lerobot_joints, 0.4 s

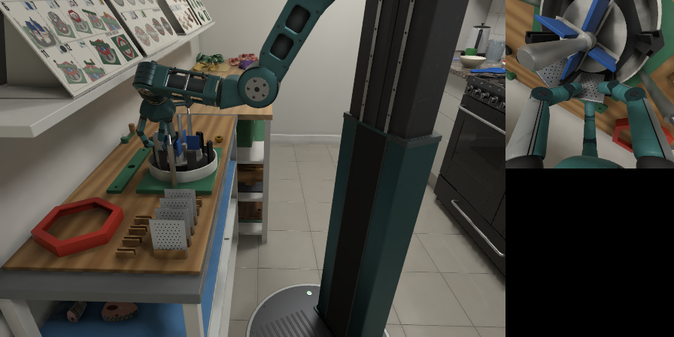R joints 32 21 77 -50 -83 -94, 419 -341 137, 6 -24 -97, 43 88 -19, 29, tips 0 -23 152, 20 12 153, -20 11 152. Torso joints 836. Base. Camera 525 600 527, -35 -81 -47, -92 40 0
{"j1.pos": 32.1, "j2.pos": 20.9, "j3.pos": 77.2, "j4.pos": -49.7, "j5.pos": -83.0, "j6.pos": -94.3, "grip.pos": 20, "thumb_x.pos": 0.0, "thumb_y.pos": -23.0, "thumb_z.pos": 152.3, "index_x.pos": 20.0, "index_y.pos": 11.5, "index_z.pos": 152.5, "middle_x.pos": -19.7, "middle_y.pos": 11.4, "middle_z.pos": 152.4, "t1.pos": 836.4, "forward.pos": 0.0, "left.pos": 0.0, "turn_left.pos": 0.0}

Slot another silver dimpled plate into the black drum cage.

{"j1.pos": 31.3, "j2.pos": 20.8, "j3.pos": 83.9, "j4.pos": -48.9, "j5.pos": -87.4, "j6.pos": -98.0, "grip.pos": 19, "thumb_x.pos": 0.0, "thumb_y.pos": -22.0, "thumb_z.pos": 152.9, "index_x.pos": 19.6, "index_y.pos": 11.0, "index_z.pos": 152.9, "middle_x.pos": -19.5, "middle_y.pos": 11.5, "middle_z.pos": 152.8, "t1.pos": 836.4, "forward.pos": 0.0, "left.pos": 0.0, "turn_left.pos": 0.0}
